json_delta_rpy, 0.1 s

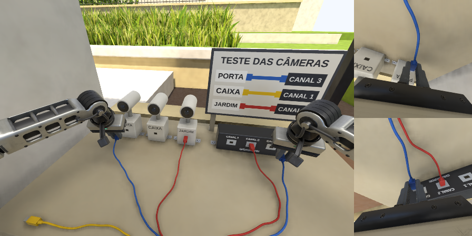R 532 -315 78, 36 -13 -93, 32 95 0, 15. L 601 281 78, 48 5 -88, -10 100 0, 15. Base. Camera 130 7 443, 86 6 -50, 8 -100 0

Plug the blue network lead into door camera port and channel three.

{"right": {"position": {"x": 7.4, "y": 1.7, "z": -7.1}, "rotation": {"roll": 0.0, "pitch": -0.1, "yaw": 3.3}, "grip": 0.00}, "left": {"position": {"x": 7.1, "y": -2.2, "z": -7.1}, "rotation": {"roll": -0.2, "pitch": 0.0, "yaw": -3.2}, "grip": 0.00}}
